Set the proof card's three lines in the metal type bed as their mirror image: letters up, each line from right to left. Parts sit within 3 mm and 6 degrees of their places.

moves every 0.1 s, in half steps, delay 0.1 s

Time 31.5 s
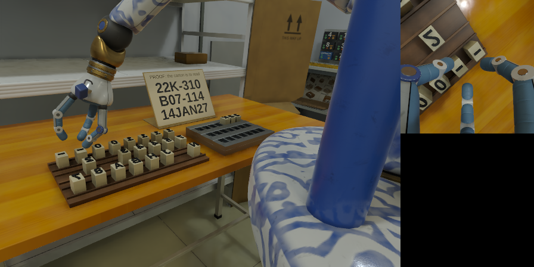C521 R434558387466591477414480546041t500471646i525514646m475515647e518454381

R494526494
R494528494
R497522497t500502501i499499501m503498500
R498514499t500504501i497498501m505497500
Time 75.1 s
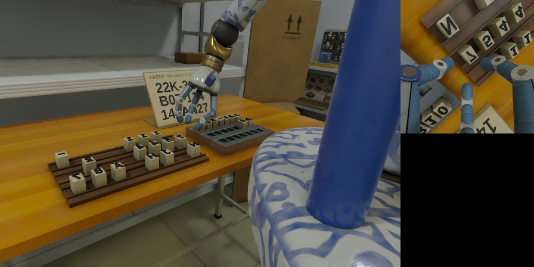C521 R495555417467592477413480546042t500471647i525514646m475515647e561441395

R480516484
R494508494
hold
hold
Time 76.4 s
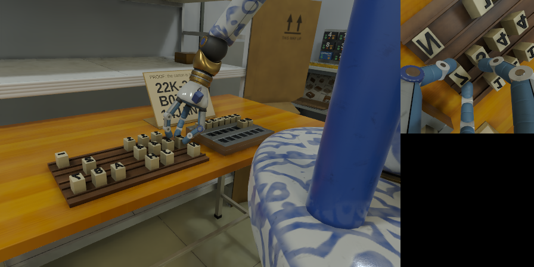C521 R490565413467591477413480546033t500476647i521512646m479512647e555446398

R500480500t500505498i495497498m507495497
R504462501i494496497m508494496
R522444515t500505498i496497498m506495497
R543436533t500503499i500500501m502497499
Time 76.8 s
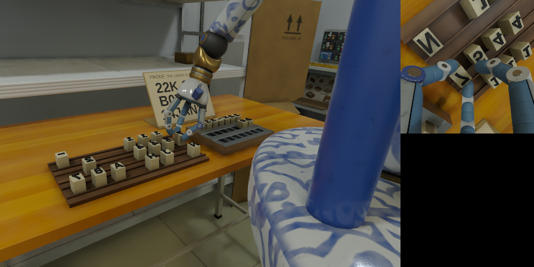C521 R491559413467592477413480546027t500477646i516509644m481512646e558442395

R567454550i502501501m501496499
R582480562t500504499i501501501
R590496569i499500500m503495499
R592500568500498500500t500503499i500501500m502496499
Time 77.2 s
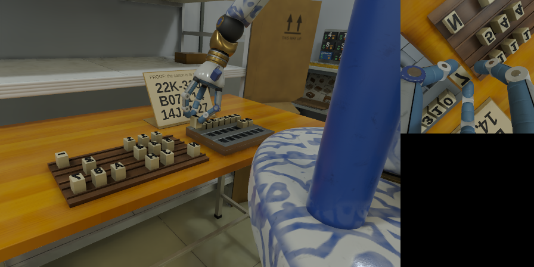C521 R503552422466591477413479546028t500477646i517510645m481512646e566439394

R592500568500498500500
R589502566i501500500
R580504561
R568504552
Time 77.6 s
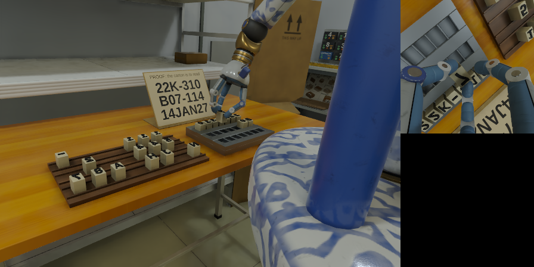C521 R524552438466591477413479545028t500477646i517510645m480512647e578444398

R549506535
R527506518
R512506509
hold
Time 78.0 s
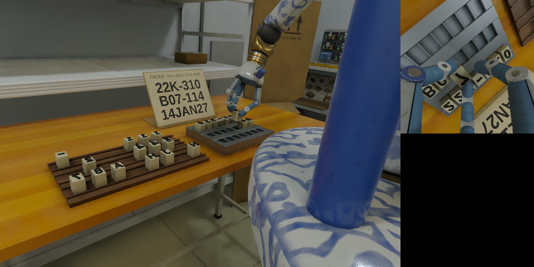C521 R533553444466591477413480545028t500477646i517510645m480512647e581447400

R501502503
hold
hold
hold
R499518497500498500500
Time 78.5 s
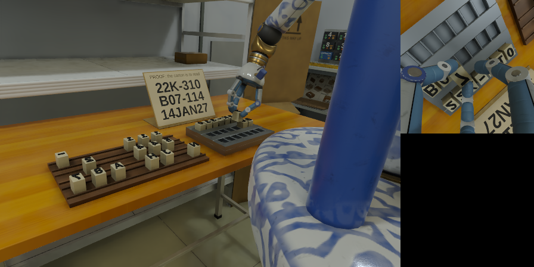C521 R533554445467591477413480545028t500477646i517510645m480512647e581447400

R501536498500496500500
R500540500
R500530500
R501522498
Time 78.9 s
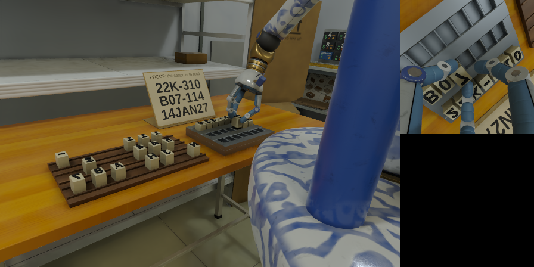C521 R533560444467591476412480543028t500477646i517510645m480512647e581451403

R500516500
hold
R500502500
hold
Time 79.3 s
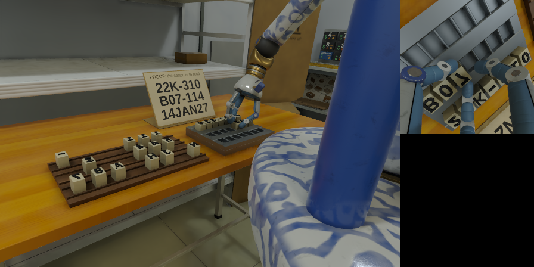C521 R533563444467591476412480543028t500477646i517510645m480512647e580453404

hold
Rm502497499
Rt500501500m501499500
Rt500499500m499500500
Rt500498500i501501500m499501500
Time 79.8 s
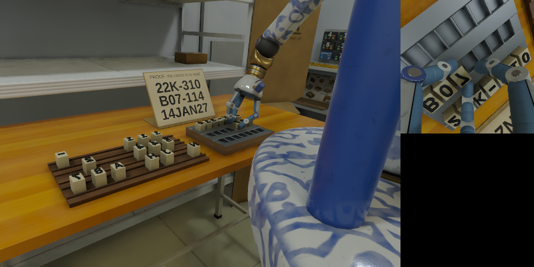C521 R533563444467591476412480543029t500477647i517510645m480513647e580453404

Rt500498500i502501500m498501500
Rt500498500i502501500
Ri502501500
hold
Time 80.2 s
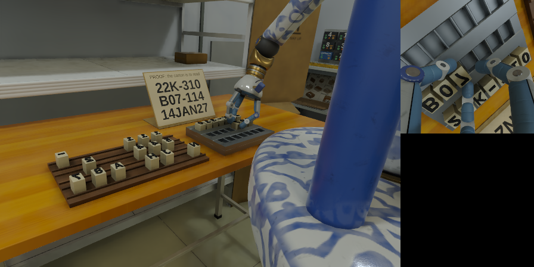C521 R533563444467591476412480543032t500475647i519511645m479513647e580453404

R500496500m498501500
R500482500
R495468496t500498500i502501500m497501500
R471460481i504502501e479468482
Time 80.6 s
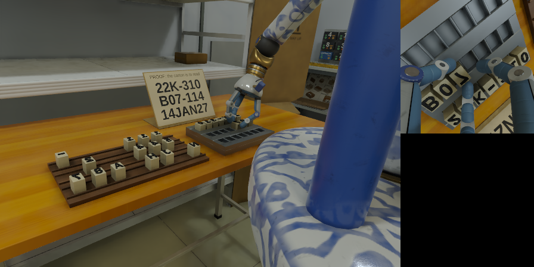C521 R533560444467591476412480543035t500474647i520511645m477514647e580450403

R441460464t500498500i504503501
R418476451
R409490446t500499500i502501501
R406498442
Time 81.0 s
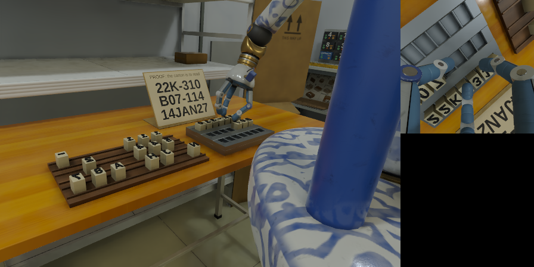C521 R520554437467591476412480544040t500472647i524514646m475515647e572444399

R406498442
R406500442i501500500
R406500442
R406500442
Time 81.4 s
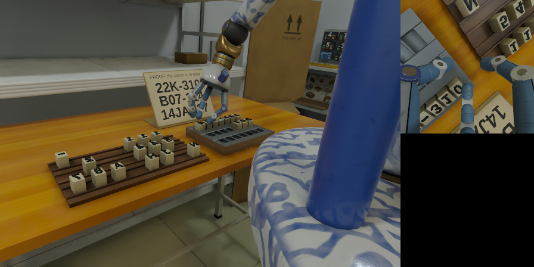C521 R500554425467591476412480543042t500471647i525514647m475515647e561442396

R408498443500502500500
R408498443
R406498442
R406500442499502502500
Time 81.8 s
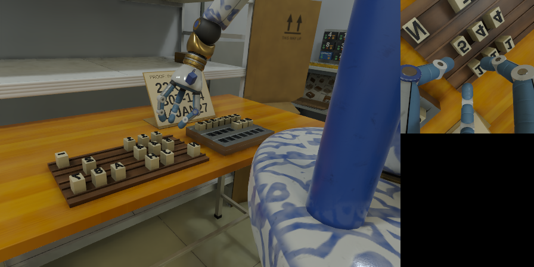C521 R481554413468592476412480544042t500471647i525514646m475515647e549442393

R406500442
R408500443
R408498443
R406498442
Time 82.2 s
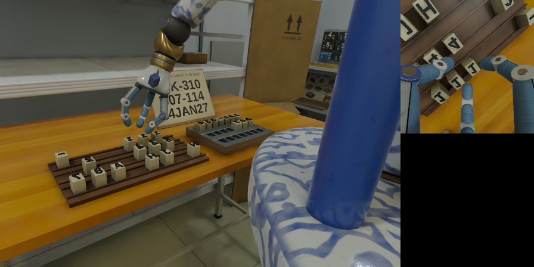C521 R464554403467591476413480545042t500471647i525514646m475515647e539444389

R406500442500502500500
R408502443
R408500443
R414504445
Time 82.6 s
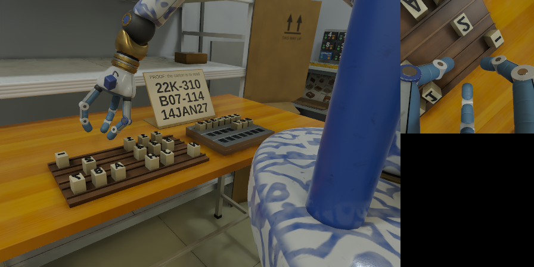C521 R444554391467592477413481546042t500471647i525514646m475515647e525448383

R420510450
R442516466
R468518482
R489512494
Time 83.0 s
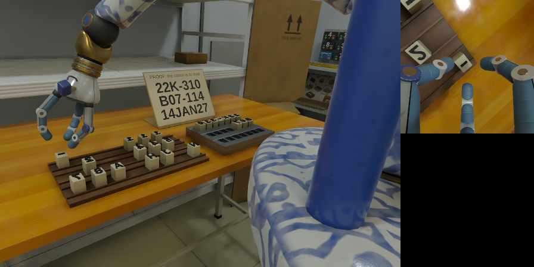C521 R427556381467592477413481546042t500471647i525514646m475515647e514455376

R497504497
hold
hold
R497514497
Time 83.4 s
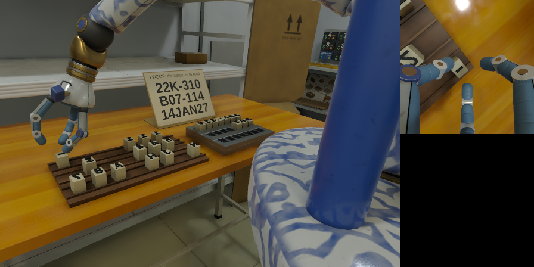C521 R426558380467591477413480546042t500471647i525514646m475515647e512457376

R494528494
R493530495
R497520497t500503500i498499500m503498500
R501514498t500505500i496498500m505497500
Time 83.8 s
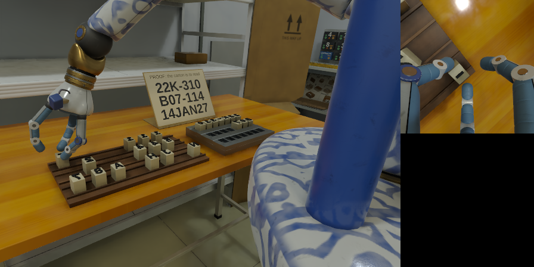C521 R425563380467591477413480546042t500471647i525514646m475515647e510461376

R500508500t500505500i496498500
R500504500t500505500i496498500m504498500
R500498500t500502499i498499499m502498499
R500482500t500504498i495497498m506496497
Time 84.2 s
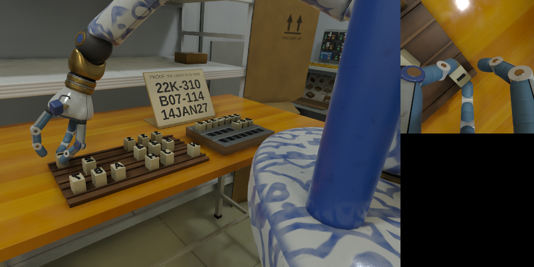C521 R425565379467591477413480546032t500476647i521512646m480513647e510461376

R502464501t500505497i494497497m508494496
R519442511t500506498i494497498
R542436524
R568452542
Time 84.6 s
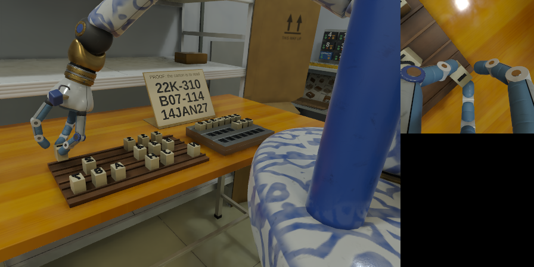C521 R426558380467591477413480546026t500477646i516509644m482513646e513456376

R585478552500500500500m505493498
R594494558
R597500556
R594500558
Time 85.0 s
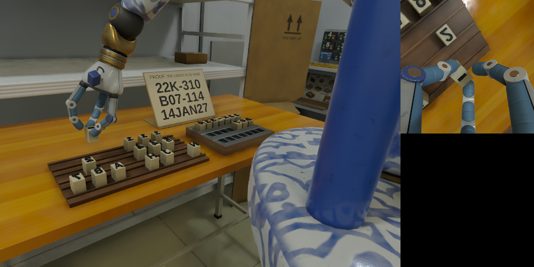C521 R442552390466591477414479546025t500477646i514508644m482513646e525447382

R594500558
R594500558m504492497
R595500556
R595500556500498500500
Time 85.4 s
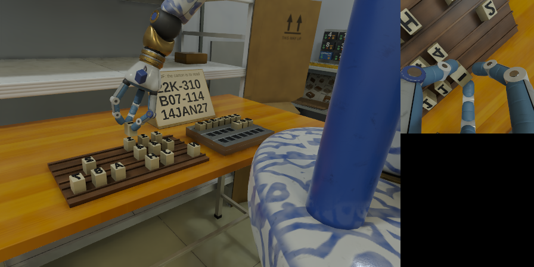C521 R462552402466591477414479546025t500477646i514508644m482512646e539442388

R596500558
R594500558
R595500556
R594500558499498497500
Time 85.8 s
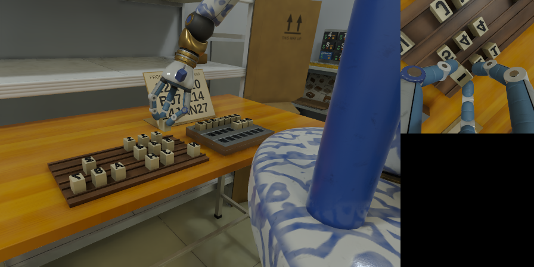C521 R485552415466591477413479545025t500477646i514508644m481512646e556440393

R594500558
R594500558
R595500556
R595500556
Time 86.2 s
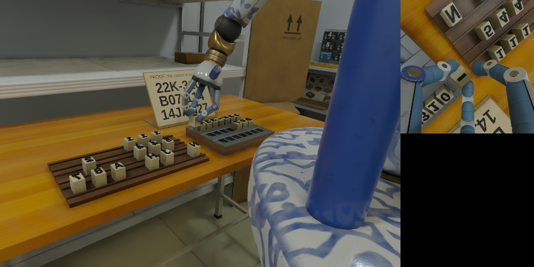C521 R502552425467591476413480545025t500477646i514508644m481512646e565441396

R592502557
R582502551
R568504542
R545506527
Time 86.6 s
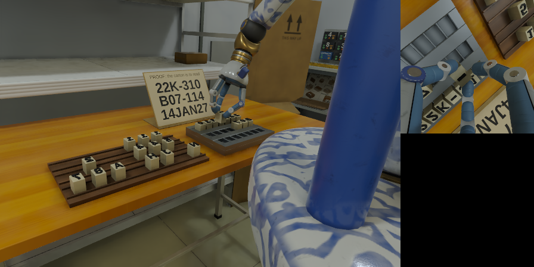C521 R521552436467591476413480545025t500477646i514508644m481512646e575443398

R526506516
R512504507
R504504501
R500502500
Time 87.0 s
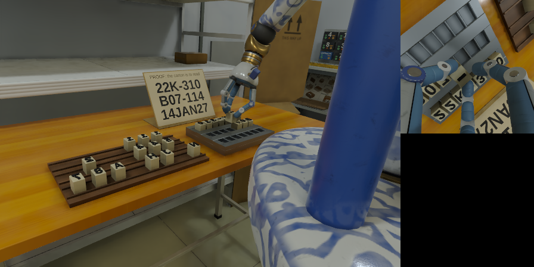C521 R528553440467591476413480545025t500477646i514508644m481512646e578445399

Rm504492497
hold
hold
R500518500
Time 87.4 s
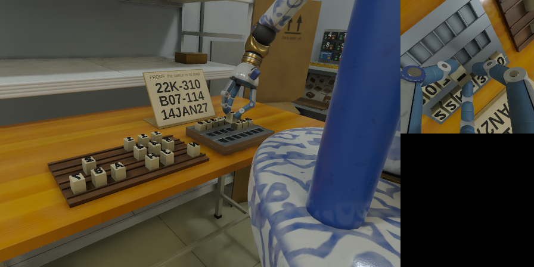C521 R528553440467591476413480545025t500477646i514508644m481511647e578445399

R499536502
R499540502
R502532501502500501500
R502522501
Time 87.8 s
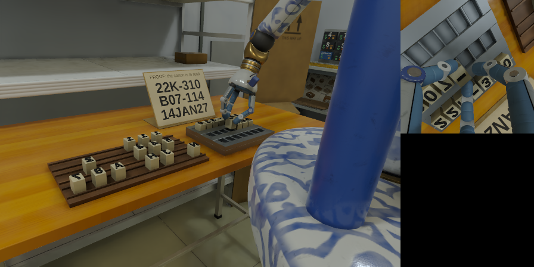C521 R528559440467591476413480545025t500477646i514508644m480511647e578449402

R502516501
R500508500
hold
hold
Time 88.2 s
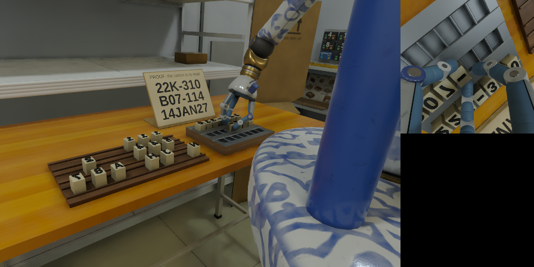C521 R528563441467591477413479544025t500477646i514508644m480511646e578451403

Rt500504499m504494498
Rt500501499m501498499
Rt500499500m499500500
Rt500499500i501501500m499501500
Rt500498500i502501500m498501500
Rt500498500i503502500
Ri502501500
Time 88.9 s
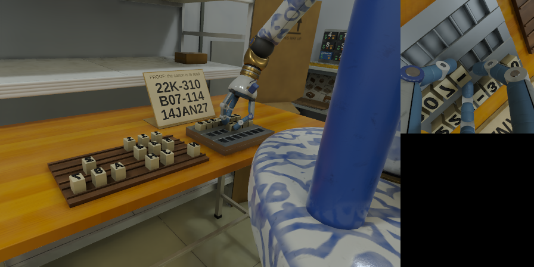C521 R528563441467591477413480544029t500475646i515509644m479513646e578451403

Rm498500500
R500498500t500501500
R500482500m497501500
R494466498t500498500i502501500m495502500
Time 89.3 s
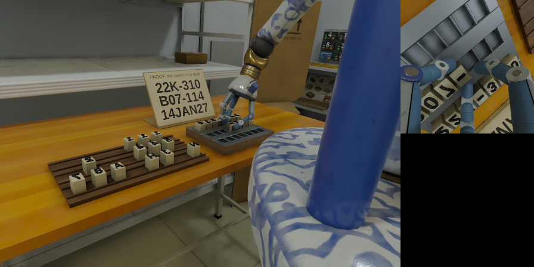C521 R528562441467591477413479544031t500474646i516510644m478512646e578451403

R465458485i503502500m497502500
R431462473i506503502
R405478461t500499500i506503502
R398492459t500499500i505503502
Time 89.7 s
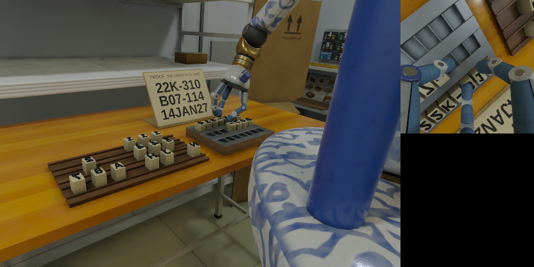C521 R516554436467591477413480544038t500472646i521512645m475514646e572445399

R397498456
R396498458500502500500i502501501
R394500457
R396502458
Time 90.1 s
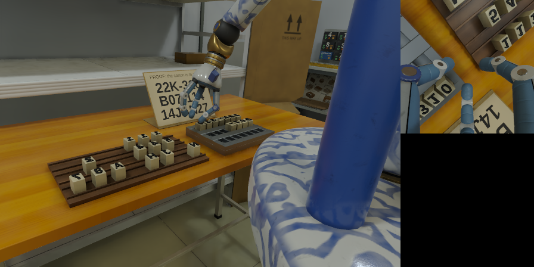C521 R497554428467592477413480545041t500471646i524514646m475514646e562445398

R400506459499502502500
R409510463
R436516472
R463518484
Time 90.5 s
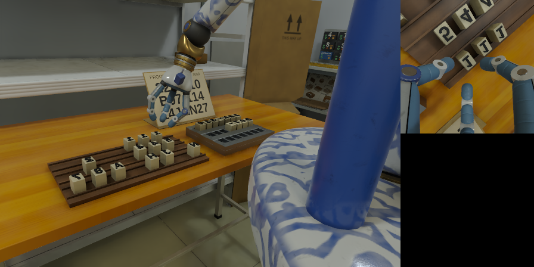C521 R476557420467591477413480546041t500471646i525514646m475514646e547448397

R488512493
hold
R500500500
hold
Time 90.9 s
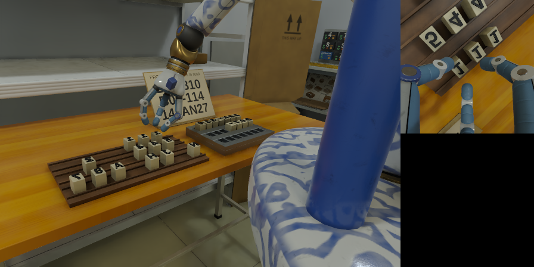C521 R474558419466591477413480546041t500471646i525514646m475514646e546450397

R500502500
R497514497
R494526494
R494528494
R497520497t500502500i498499500m502499500
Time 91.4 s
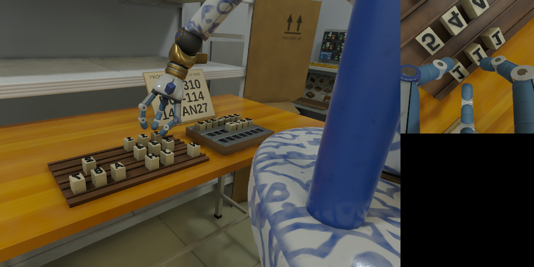C521 R473562418466591477413480546041t500471646i525514646m475514646e545451398

R498514499t500505500i496498500m504498500
R498508499
R500504500t500505500i496498500m504498500
R502498501t500501500i499500500m501500500
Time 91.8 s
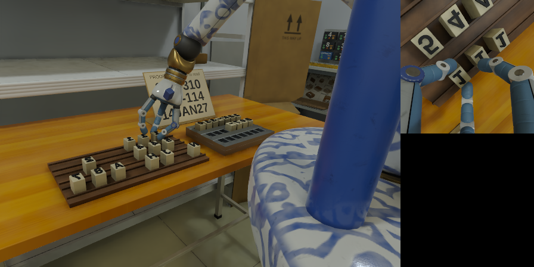C521 R472565418466591477413479546033t500476646i521512646m478513646e544454399

R502482501t500503499i495497498m505497498
R504462501t500505498i493496497m507495497
R524442509
R549436518t500506498m506495498
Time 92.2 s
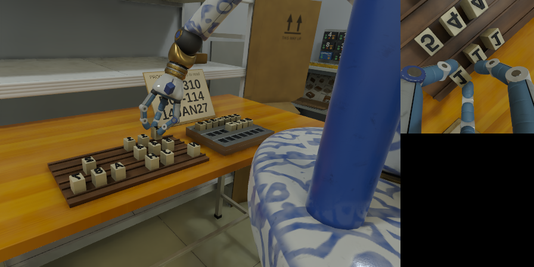C521 R474558419466591477414479546026t500477646i515509644m481513646e547449397

R578454526t500506498i498499499e550460491
R596480535m505494498
R605496540500498500500i499499500
R607500539
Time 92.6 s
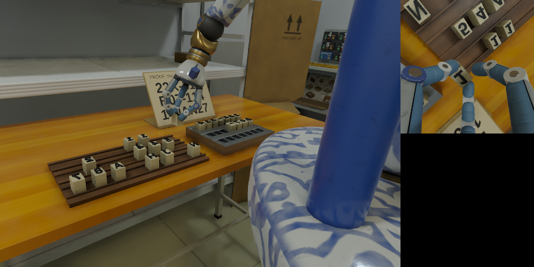C521 R490552424466591477414479546024t500478646i513508643m481513646e555443396

R607500539
R605500538499498497500
R596502535m504492497
R581504529
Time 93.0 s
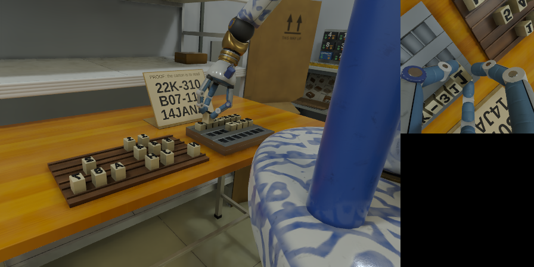C521 R512552432467591477413480545024t500478646i513507644m481513646e568442397

R554506522
R532506512
R513506505
R506506502
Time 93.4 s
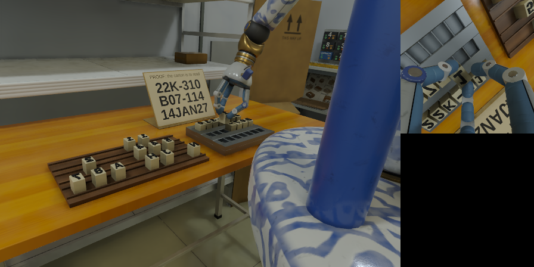C521 R522553436467591476413480545024t500478646i513507643m480512646e575443398

hold
hold
hold
R500518500
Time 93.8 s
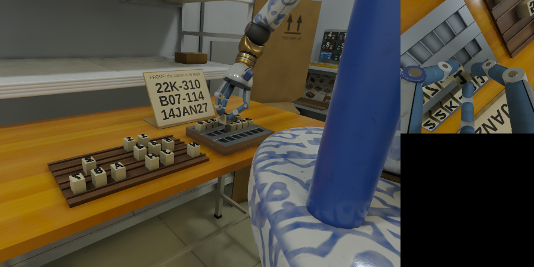C521 R523554436467591476413480545024t500478646i513507643m480512646e575443398

R501536498
R501538498
R500530500
R500522500
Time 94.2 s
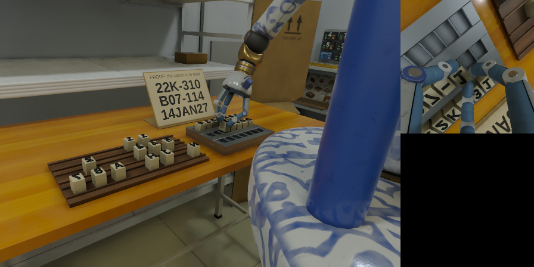C521 R523560436467591476413480545024t500478646i513507643m480512646e575447400

R500516500
R500508500
hold
hold
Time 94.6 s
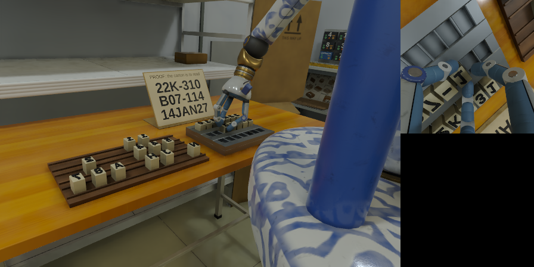C521 R523563436467591476413480545024t500478646i513507643m480512646e574449402

Rt500503499m502496499
Rt500501500m501500500
Rt500499500i501501500m499500500
Rt500498500i502501500m498501500
Rt500497500i503502500
Rm498500500
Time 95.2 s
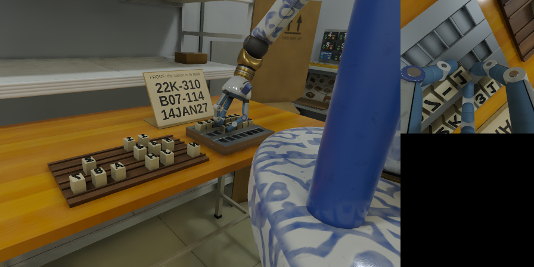C521 R523563436467591476413480545027t500476646i514508643m479514646e574449402

hold
Rm497501500
R500492500
R500478500
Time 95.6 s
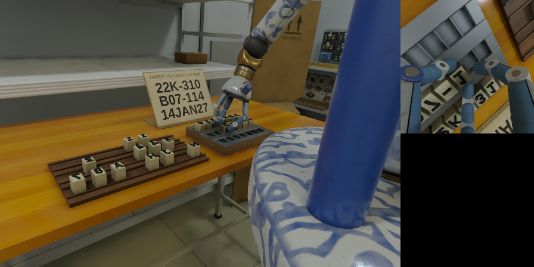C521 R523563436467591476413480545030t500474646i516509644m479513646e574449402

R485464495t500498500i504502501m497501500
R459458483t500497500i507504502
R434464472i507504502
R416482463i506503502
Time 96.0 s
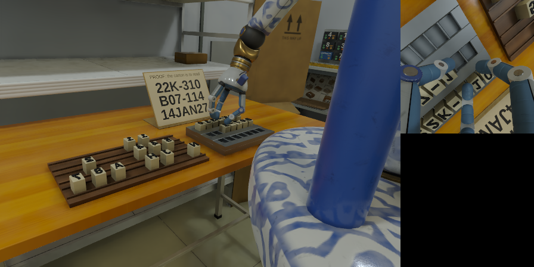C521 R515555433467592477413480545038t500472646i521512645m475515646e571443398

R408494460
R404500459i502501501
R406500460499502502500
R405500461
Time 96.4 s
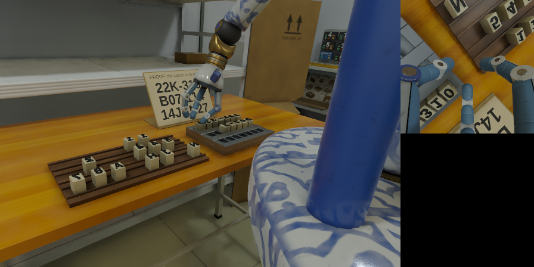C521 R498554426467591476413480545041t500471646i524514646m475515646e562443397

R405498461
R404500461
R408504460502502501500
R416508463
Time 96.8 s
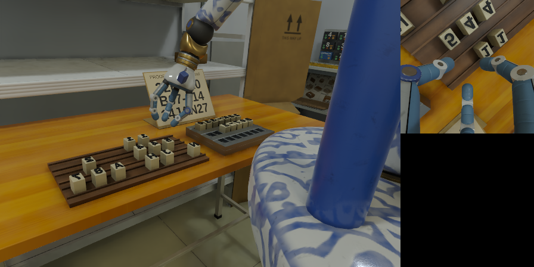C521 R478554418467591477413480545041t500471646i525514647m475515646e550445395

R434512472
R459518483
R482516491
hold
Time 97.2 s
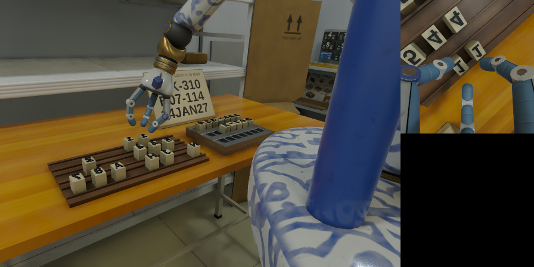C521 R466558413467591477413480546041t500471646i525514647m475515646e540449394

hold
hold
hold
R497514497
R494528494
